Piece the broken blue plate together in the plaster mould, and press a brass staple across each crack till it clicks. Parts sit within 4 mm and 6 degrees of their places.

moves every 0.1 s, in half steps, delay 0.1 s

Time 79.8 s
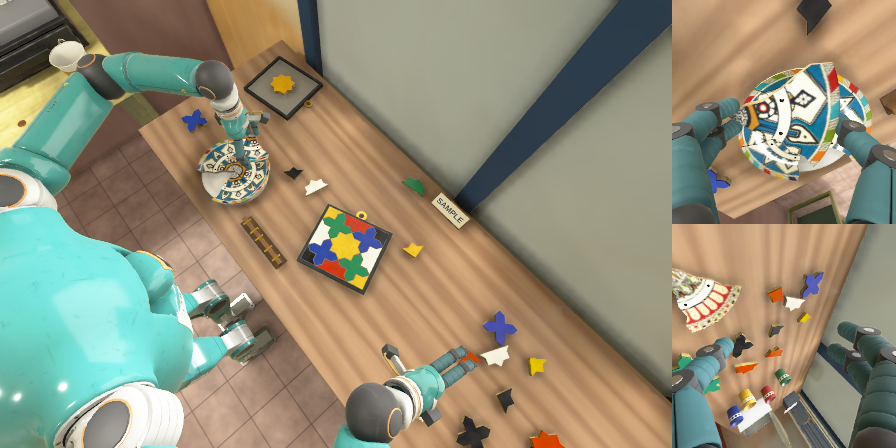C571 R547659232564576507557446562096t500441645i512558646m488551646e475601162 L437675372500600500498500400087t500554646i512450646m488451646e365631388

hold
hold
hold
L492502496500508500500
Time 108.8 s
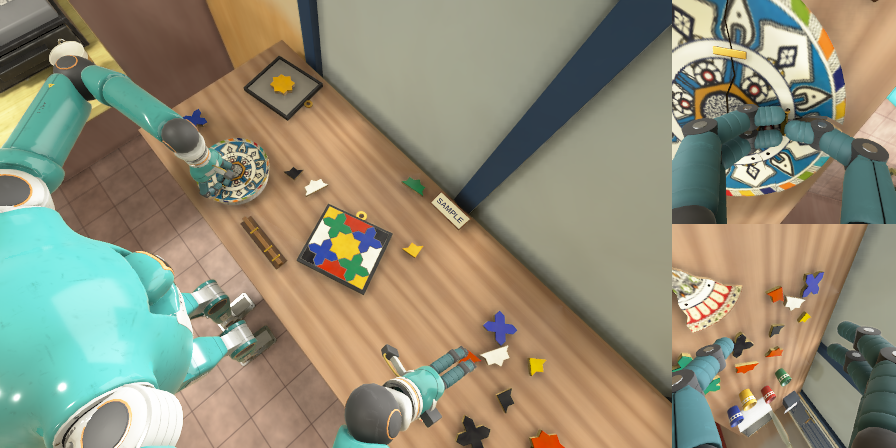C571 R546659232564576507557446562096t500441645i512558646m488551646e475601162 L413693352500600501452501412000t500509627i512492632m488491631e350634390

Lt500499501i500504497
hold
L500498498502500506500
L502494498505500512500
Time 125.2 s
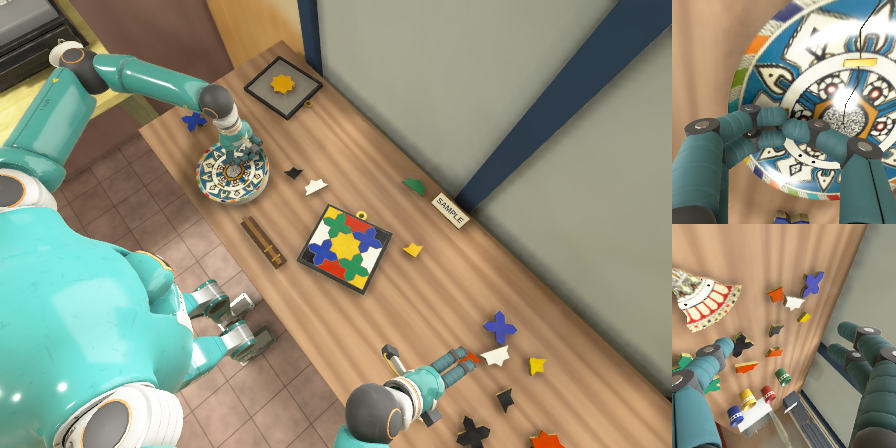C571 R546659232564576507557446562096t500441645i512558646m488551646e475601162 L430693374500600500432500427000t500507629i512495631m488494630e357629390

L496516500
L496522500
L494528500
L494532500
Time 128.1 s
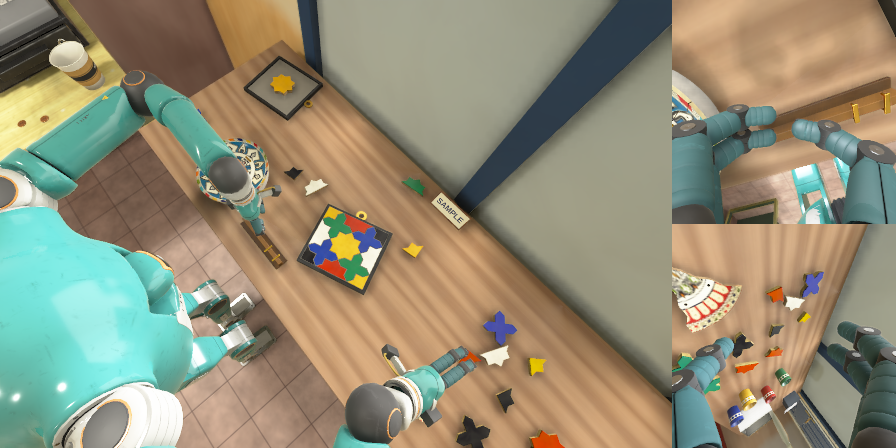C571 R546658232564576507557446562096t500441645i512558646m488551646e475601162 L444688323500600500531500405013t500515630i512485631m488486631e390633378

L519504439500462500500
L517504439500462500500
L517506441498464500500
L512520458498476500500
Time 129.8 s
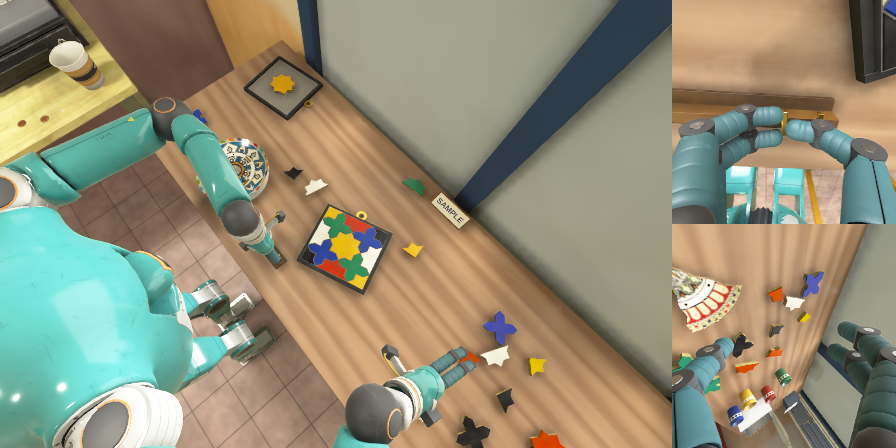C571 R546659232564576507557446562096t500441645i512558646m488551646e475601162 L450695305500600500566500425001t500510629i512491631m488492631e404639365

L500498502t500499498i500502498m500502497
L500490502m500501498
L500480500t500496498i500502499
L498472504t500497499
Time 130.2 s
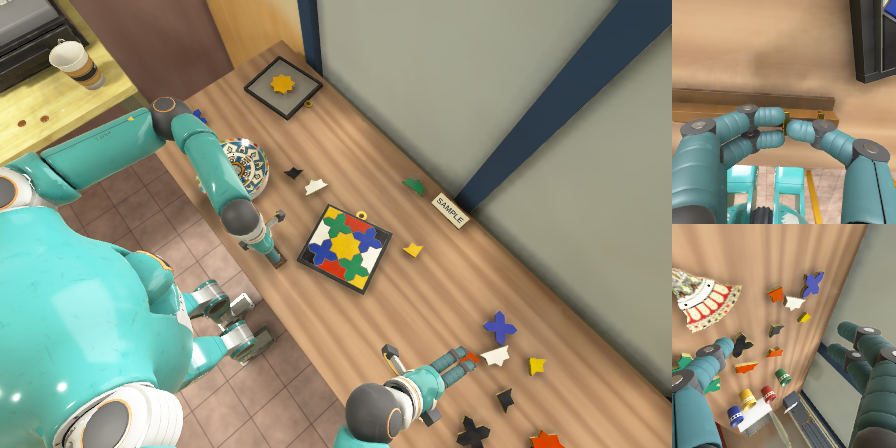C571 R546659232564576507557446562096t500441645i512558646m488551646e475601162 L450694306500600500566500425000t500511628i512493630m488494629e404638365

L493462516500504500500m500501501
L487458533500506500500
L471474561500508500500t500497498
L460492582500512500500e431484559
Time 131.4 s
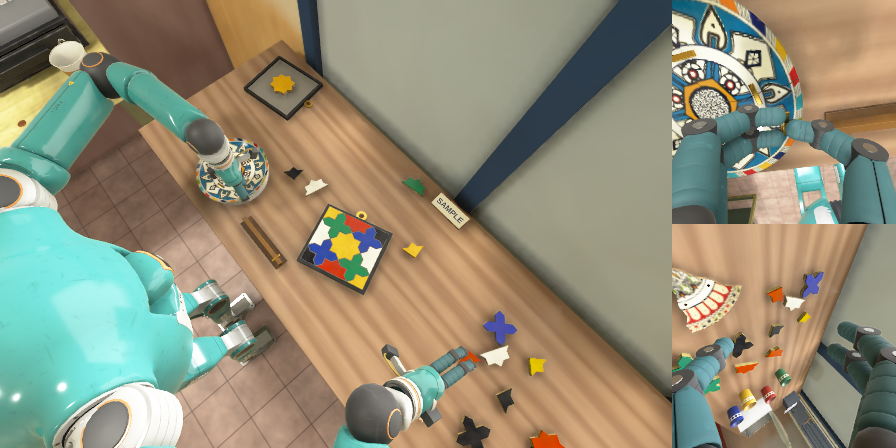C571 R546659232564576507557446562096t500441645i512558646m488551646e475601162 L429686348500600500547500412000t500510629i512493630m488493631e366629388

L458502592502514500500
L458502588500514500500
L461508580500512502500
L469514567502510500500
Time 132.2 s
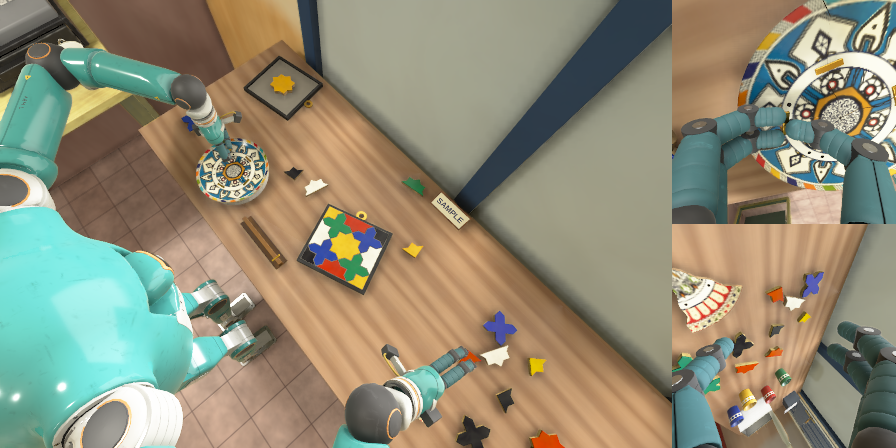C571 R546659232564576507557446562096t500441645i512558646m488551646e475601162 L415691378500600500534500406000t500510629i512493630m488493631e342626391

hold
hold
L504504498500490500500
L506506496500480500500
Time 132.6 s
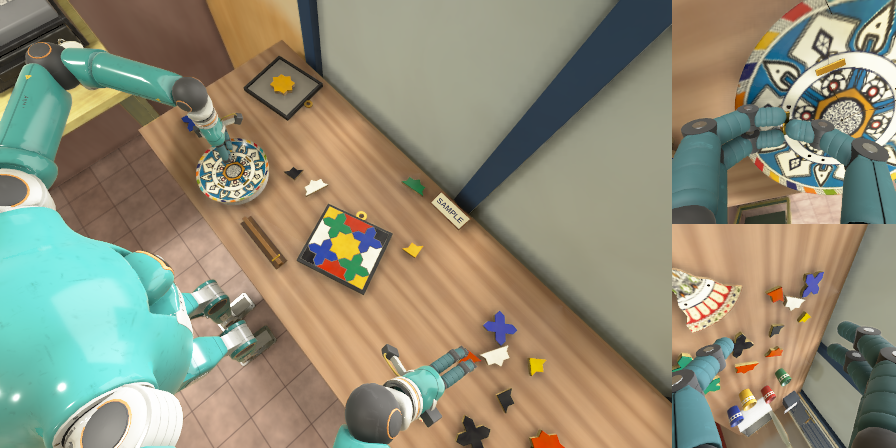C571 R546659232564576507557446562096t500441645i512558646m488551646e475601162 L415691378500600500534500406000t500510629i512493630m488493631e342625391

L504506496500486500500
Lt500496498i500501501m500502499
L500504500
L500506500
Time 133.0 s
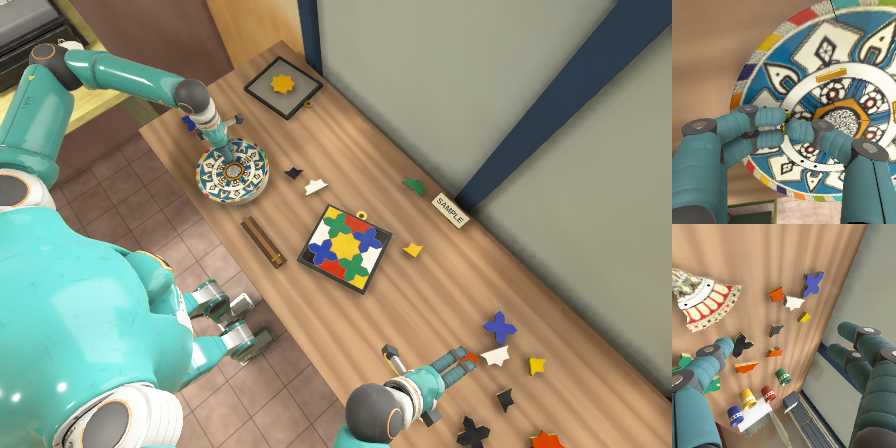C571 R546659232564576507557446562096t500441645i512558646m488551646e475601162 L416692377500600500542500409000t500510629i512493630m488493631e343626391

L500508500
L500508500500502500500
hold
hold
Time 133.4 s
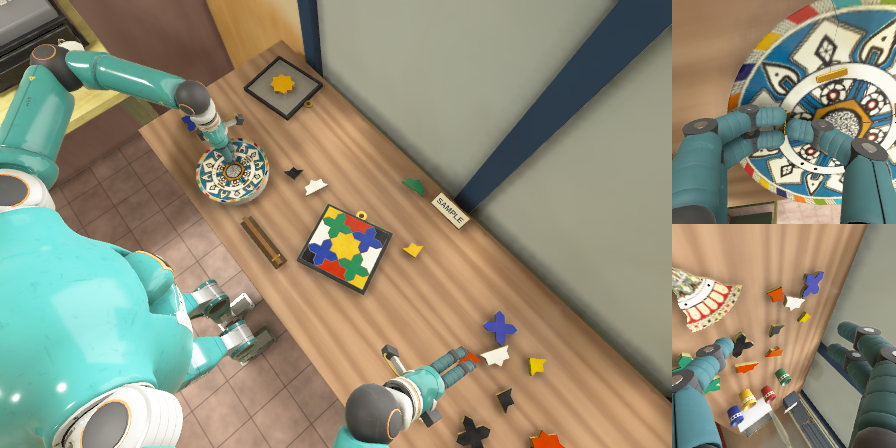C571 R546659232564576507557446562096t500441645i512558646m488551646e475601162 L416693377500600500542500409000t500510630i512494630m488494630e343627391

hold
L498502502
L498500502
L498498502
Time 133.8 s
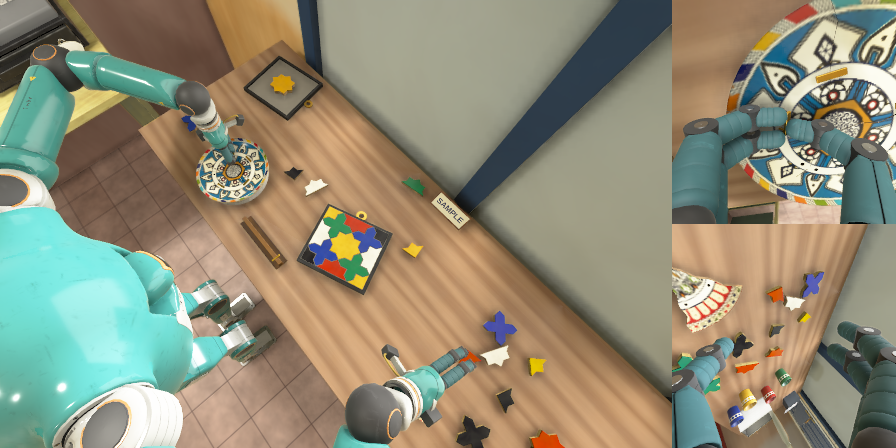C571 R546659232564576507557446562096t500441645i512558646m488551646e475601162 L416693377500600500541500409000t500510630i512494630m488494630e343627391

L500498502500502500500t500495496i500499501m500500501
L500498502500512500500
L500496500500520500500
L500498498500514500500
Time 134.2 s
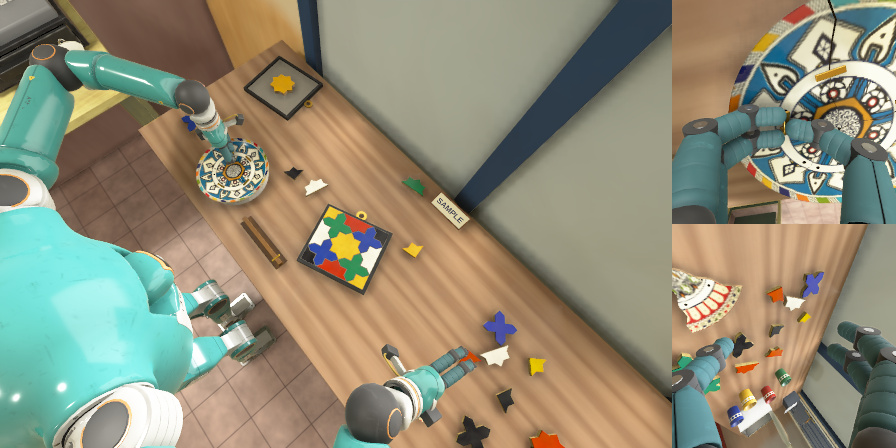C571 R546659232564576507557446562096t500441645i512558646m488551646e475601162 L416692377500600500538500407000t500510630i512493631m488493631e343626391

L502498498500506500500
hold
L500500500
hold
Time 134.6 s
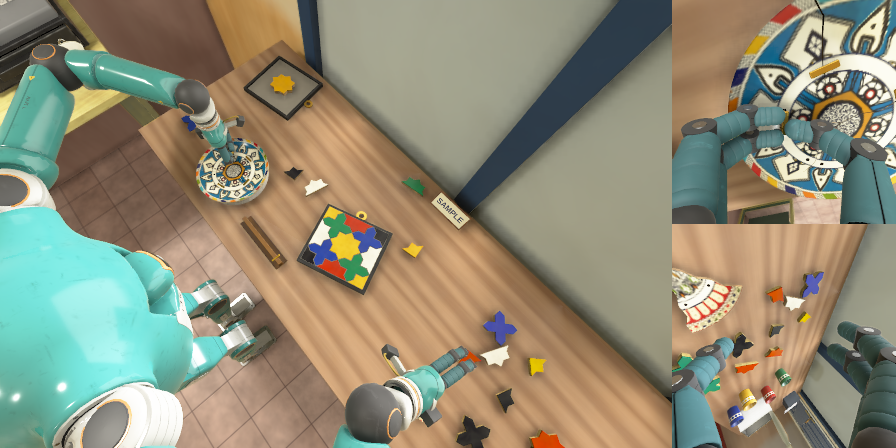C571 R546659232564576507557446562096t500441645i512558646m488551646e475601162 L416692377500600500531500405000t500509629i512493631m488493631e343626391

L500502500500498500500
L500502498500496500500
L500504498
hold
L500504502500502500500
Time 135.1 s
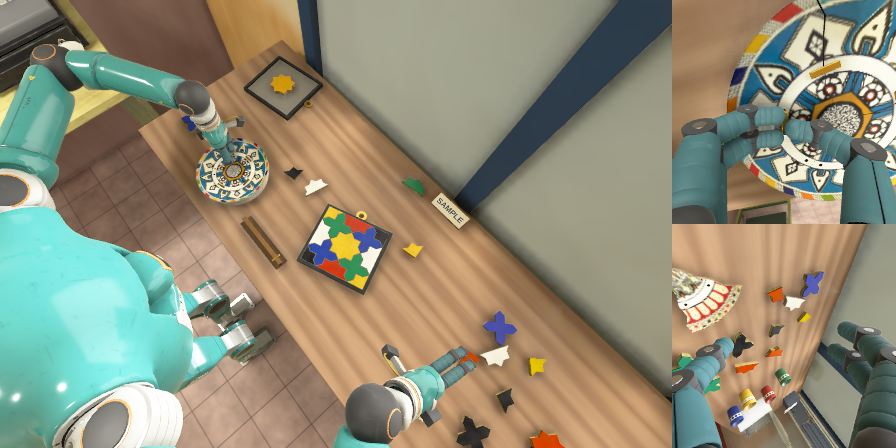C571 R546659232564576507557446562096t500441645i512558646m488551646e475601162 L416692377500600500533500406000t500509629i512493631m488493631e343627391

L498504504500504500500
L498504504500504500500
L498504504500506500500
hold
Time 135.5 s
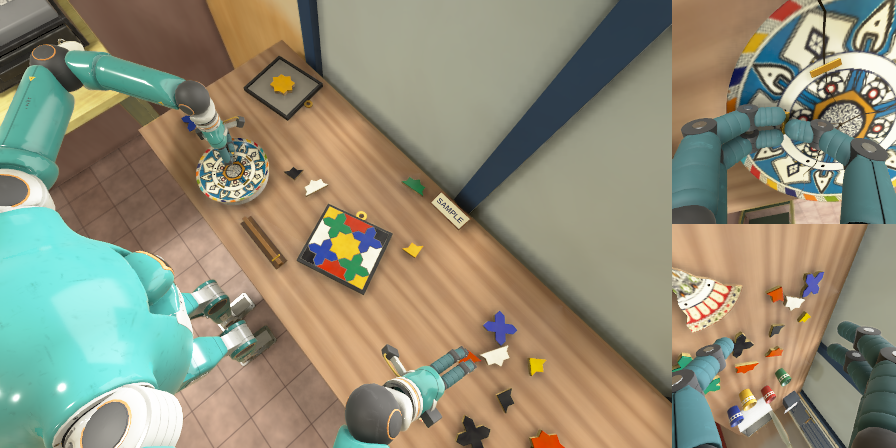C571 R546659232564576507557446562096t500441645i512558646m488551646e475601162 L416693377500600500531500405000t500510629i512493630m488492631e343627391

L500504502
hold
hold
L500502502490500498500
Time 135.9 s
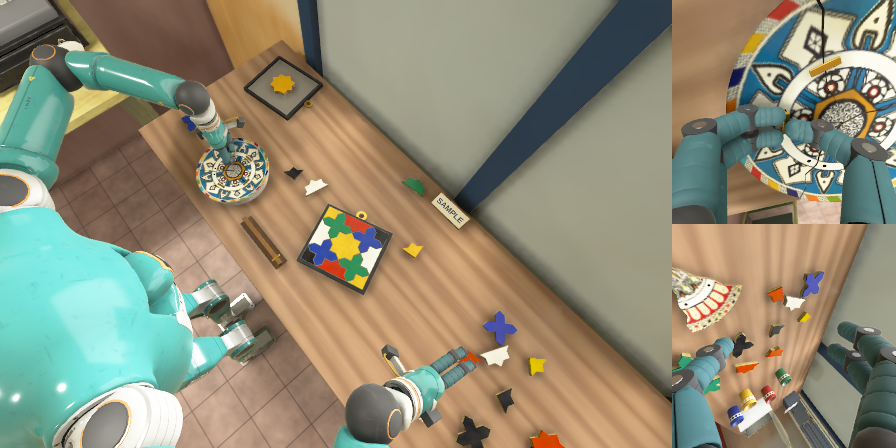C571 R546659232564576507557446562096t500441645i512558646m488551646e475601162 L416693377500600500529500404000t500510629i512493630m488492631e343627391

L498500502480500495500
L498500504478498495500
L498502504480498495500
L498504502486496495500
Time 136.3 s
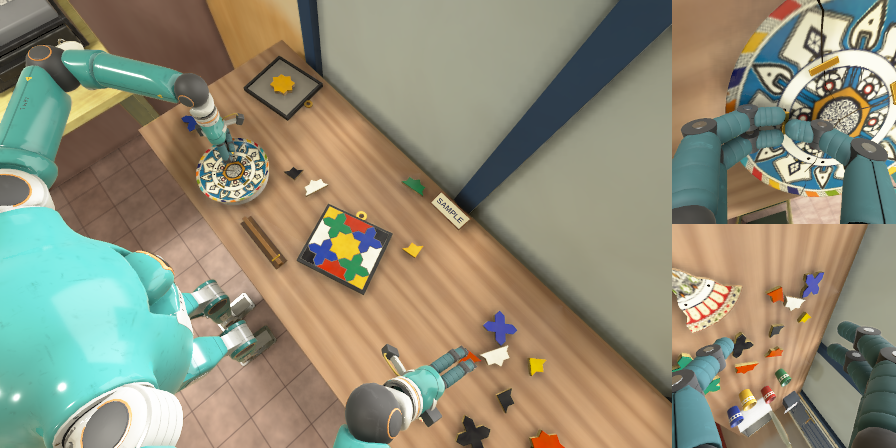C571 R546659232564576507557446562096t500441645i512558646m488551646e475601162 L416693377504599487529487405000t500510629i512493631m488493631e340627391

L498506502494494498500
L498508502
hold
hold
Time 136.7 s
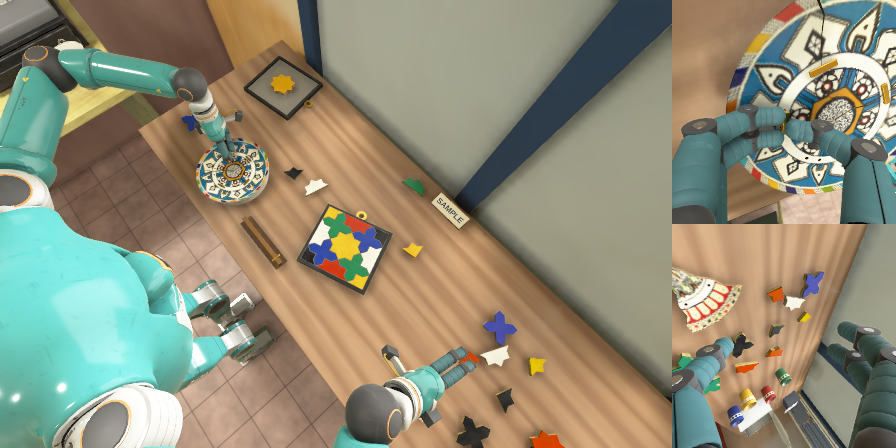C571 R546659232564576507557446562096t500441645i512558646m488551646e475601162 L416692377506598484531483407000t500510629i512493631m488493631e339627390

L498504500508500504500
L500500498518498507500
L502498496522496507500
L502496496520494507500
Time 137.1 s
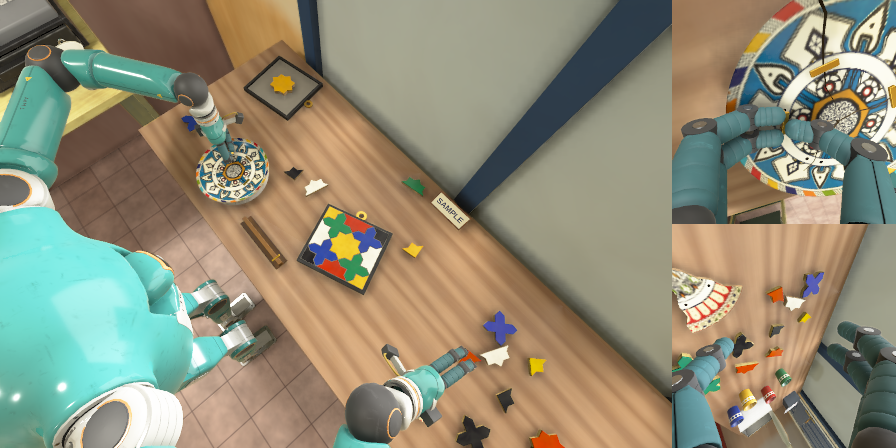C571 R546659232564576507557446562096t500441645i512558646m488551646e475601162 L416692377502600493533492406000t500510629i512493631m488493631e340627391

L500498496512494505500
hold
hold
L500502500
L500504500500502500500
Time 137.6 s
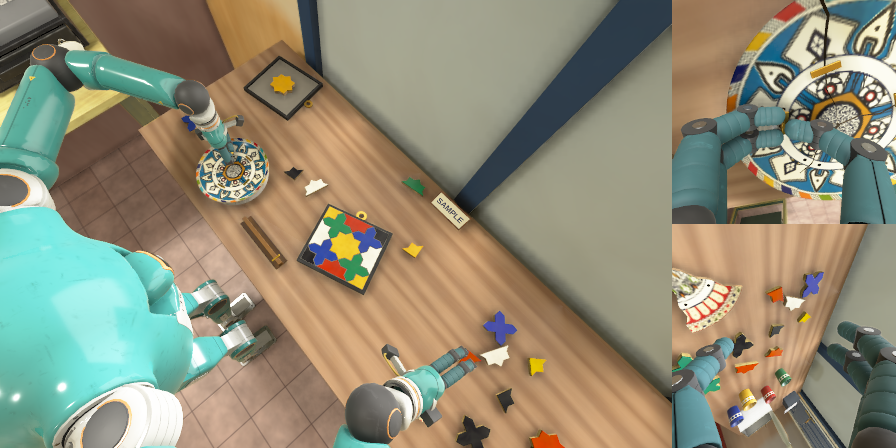C571 R546659232564576507557446562096t500441645i512558646m488551646e475601162 L416692377500600500536500407000t500509629i512493631m488492631e343627391

L500504500500504500500
L500504502500506500500
L500504502500506500500
hold
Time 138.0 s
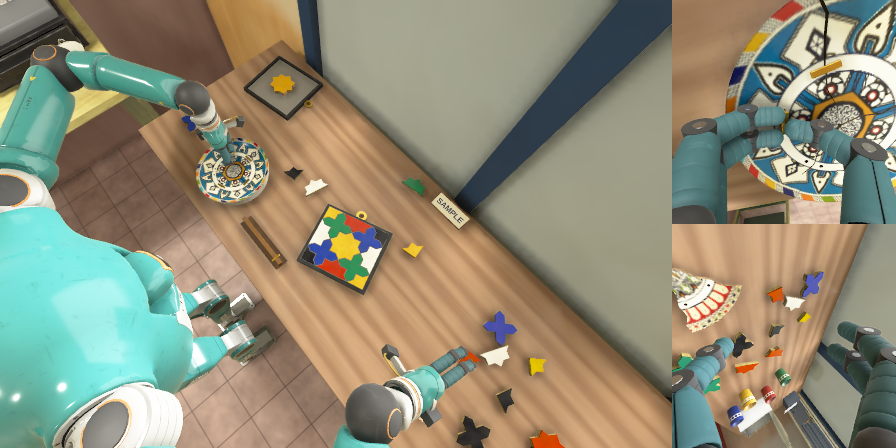C571 R546659232564576507557446562096t500441645i512558646m488551646e475601162 L416693377500600500533500406000t500509629i512493631m488492631e343627391

hold
hold
L498500502502500500500t500498499m500501500
L498500504506500502500t500501500m500501500
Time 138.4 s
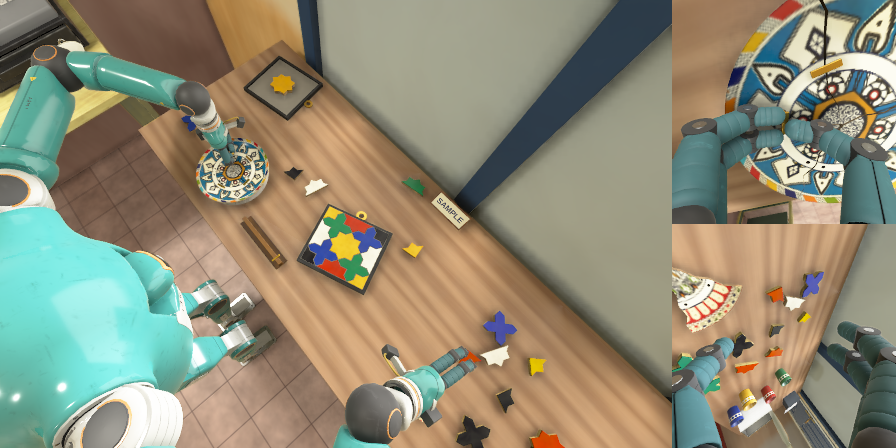C571 R546659232564576507557446562096t500441645i512558646m488551646e475601162 L416693377500600501532501405000t500510629i512493631m488492632e343627391

L498500506506500502500t500502500i500498500m500498500
L500498504504500502500t500503500i500497500m500497500
L500494500498502500500t500503500i500495500m500494500
L500492496492504498500
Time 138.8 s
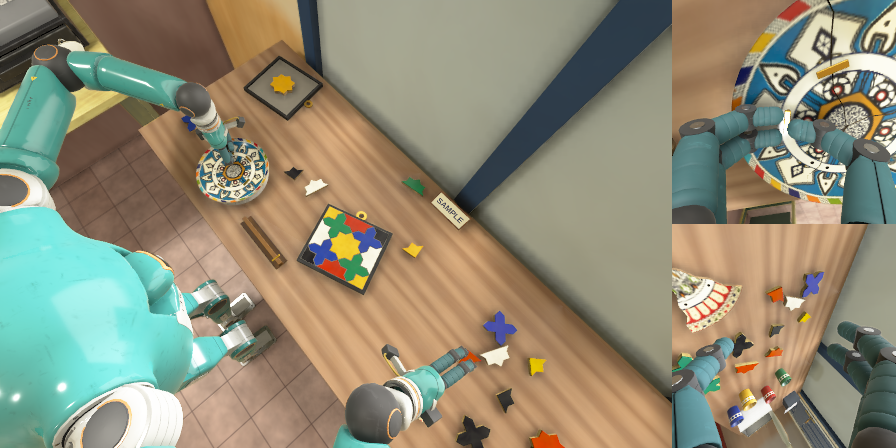C571 R546659232564576507557446562096t500441645i512558646m488551646e475601162 L416693378498600504532504405004t500512629i512491631m488491632e344627391

L500494498494504498500m500498499
hold
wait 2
L500502500t500495500i500505500m500505500
hold
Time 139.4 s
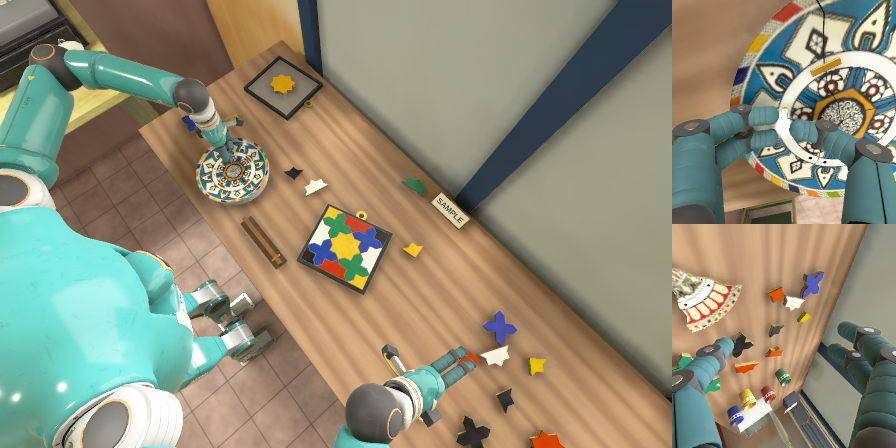C571 R546659232564576507557446562096t500441645i512558646m488551646e475601162 L416692377500600500530500405009t500513629i512488631m488488631e343626391

L500504500t500495500i500505500m500505500
L500506500t500496500i500505500m500505500
L498510500t500496500
L498514500t500499499i500502499m500502499
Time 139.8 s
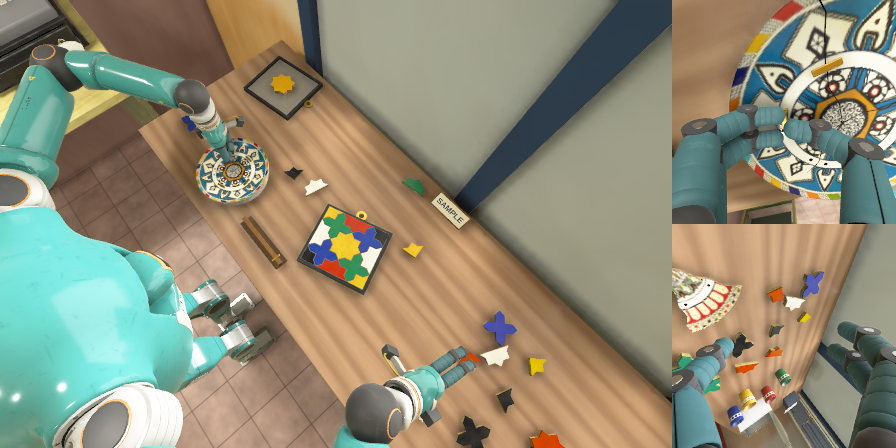C571 R546659232564576507557446562096t500441645i512558646m488551646e475601162 L416693377500600500530500405000t500508629i512493631m488493631e343627391

L498516498t500498498i500503498m500503498
L496522498
L496526498i500502500m500502500
L494532498
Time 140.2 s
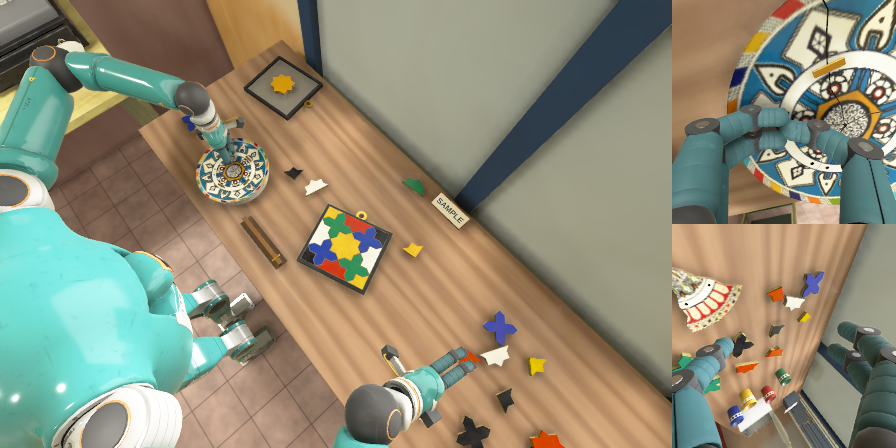C571 R546659232564576507557446562096t500441645i512558646m488551646e475601162 L416694377501600501530501405000t500506627i512496629m488496629e342627391

L494534498
L494536498
hold
hold
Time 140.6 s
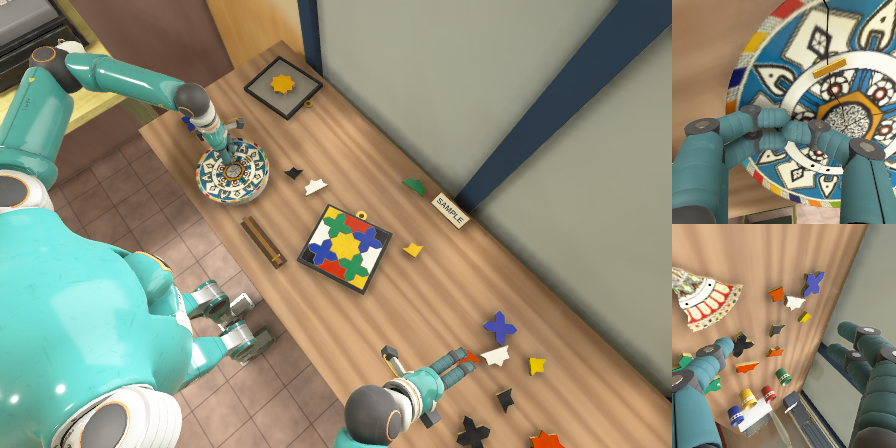C571 R546659232564576507557446562096t500441645i512558646m488551646e475601162 L416694377501600502530501405000t500507626i512496628m488496628e342628391

L496512500t500499502i500501502m500500502e500496500
L500492500t500503502i500496502m500496502
L502478502t500507502i500491502m500491502
L502468496t500509502i500490501m500490501
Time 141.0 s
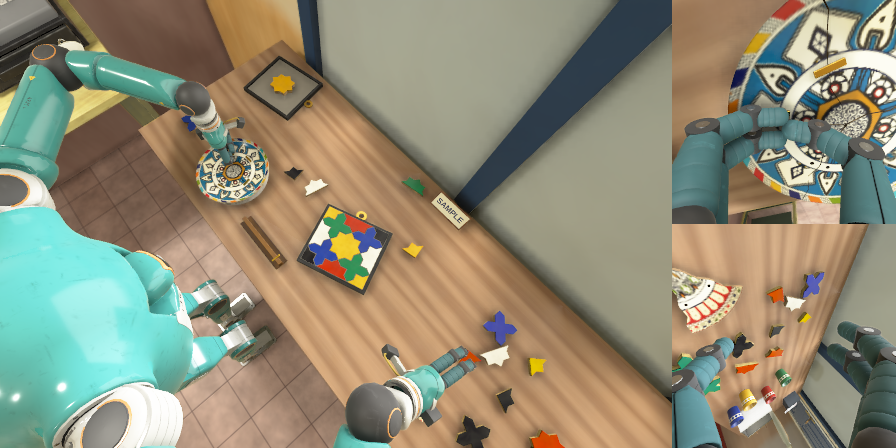C571 R546659232564576507557446562096t500441645i512558646m488551646e475601162 L416693377499600500530500405000t500508628i512494630m488494629e343627391

L511464474500496500500t500506501
L526468451500492500500
L537482428498490500500
L544498412498488500500
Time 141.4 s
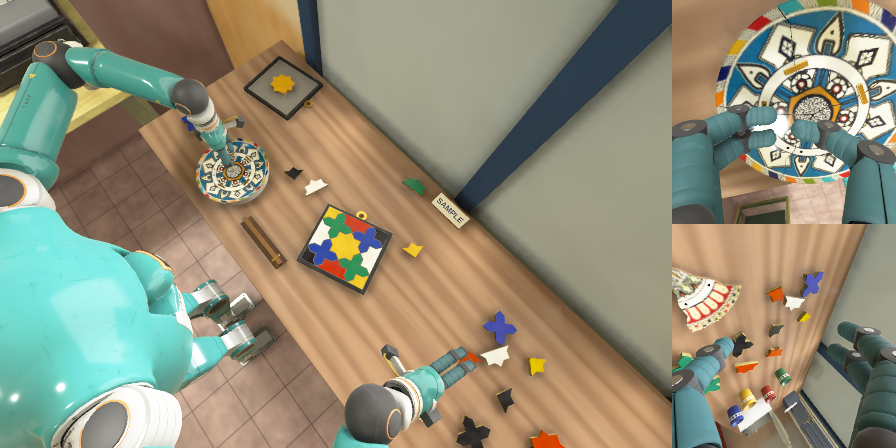C571 R546658232564576507557446562096t500441645i512558646m488551646e475600162 L420686370500600500534500406012t500515629i512486630m488486630e347625391

L546504408500486500500
L546504406500486500500e585516486
L546506406500486500500e587514480
L546506408498486500500e587516474
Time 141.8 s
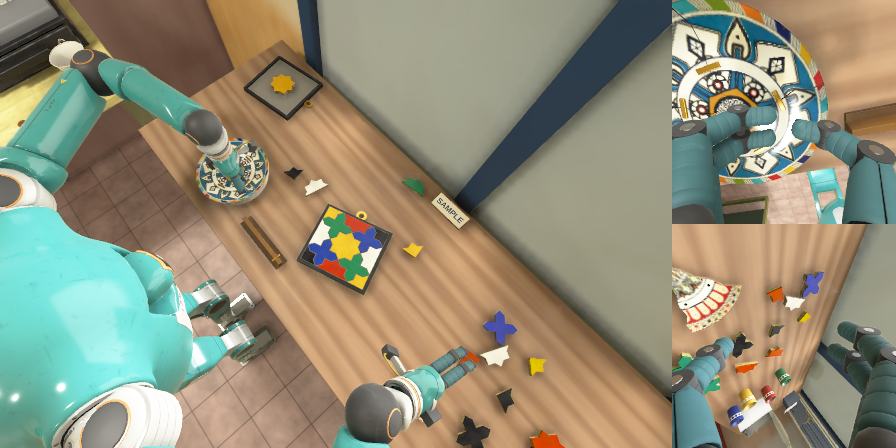C571 R546658232564576507557446562096t500441645i512558646m488551646e475600162 L430686349500600500543501410013t500515629i512486631m488486630e364629389

L546504408498486500500
L546506406500486500500
L546506406500486500500
L546504408498486500500
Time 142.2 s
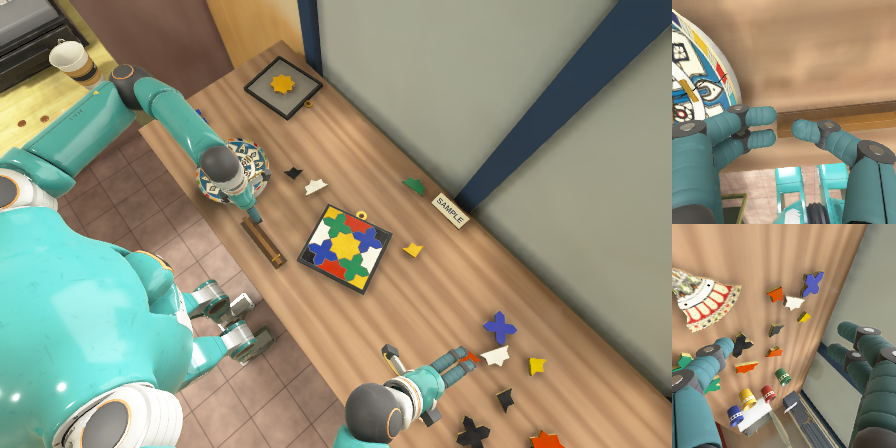C571 R546658232564576507557446562096t500441645i512558646m488551646e475601162 L440688329499600501552501415013t500515629i512486631m488486630e384632381

L544504408498486498500
L544506408500486498500
L544506412500486500500
L539508422498488500500
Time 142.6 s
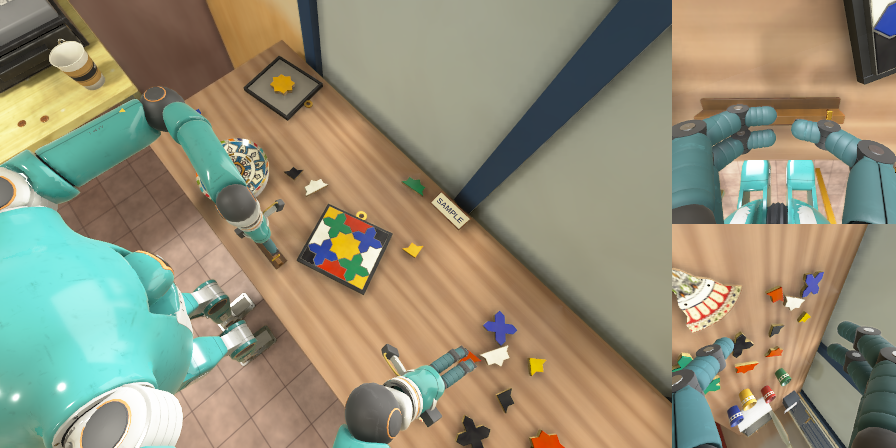C571 R546658232564576507557446562096t500441645i512558646m488551646e475601162 L452689306499600500562501422013t500515629i512486631m488486630e406635364

L522520451
L509532480
L502530496
L500520500
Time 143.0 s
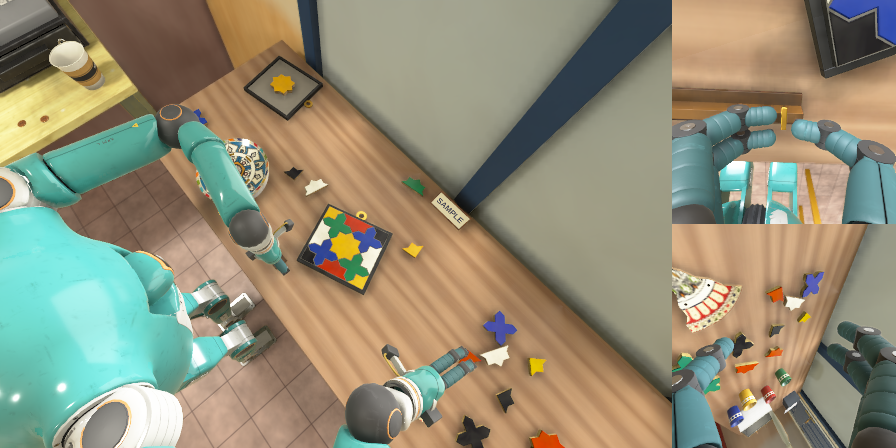C571 R546659232564576507557446562096t500441645i512558646m488551646e475601162 L455694299500600500565500424013t500515629i512486631m488486630e410637359

L500510502
hold
L498504502t500501501
hold
Lt500496501i500504500m500504500
L500504502500498500500i500505500m500505500
